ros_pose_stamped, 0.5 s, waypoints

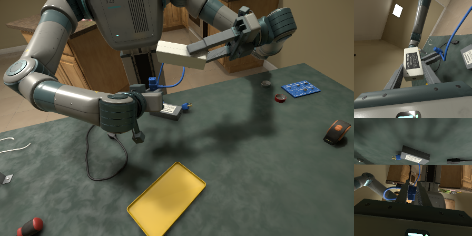R 488 55 153, -85 29 -43, -32 -95 -2, 26. L 558 175 292, 12 -99 -12, -57 3 -82, 58. Camera 1026 78 516, -73 6 -68, 17 98 -9
right_pose: {position: {x: 0.4878, y: 0.0554, z: 0.1528}, orientation: {x: -0.836, y: 0.131, z: 0.525, w: 0.093}}
right_gripper: {position: 0.0258}
left_pose: {position: {x: 0.5576, y: 0.1752, z: 0.2924}, orientation: {x: 0.263, y: -0.701, z: 0.643, w: 0.159}}
left_gripper: {position: 0.0579}

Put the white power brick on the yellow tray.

right_pose: {position: {x: 0.4714, y: 0.0790, z: 0.2139}, orientation: {x: -0.701, y: 0.211, z: 0.671, w: 0.116}}
right_gripper: {position: 0.0000}
left_pose: {position: {x: 0.5312, y: 0.1346, z: 0.3020}, orientation: {x: 0.188, y: -0.724, z: 0.643, w: 0.165}}
left_gripper: {position: 0.0475}
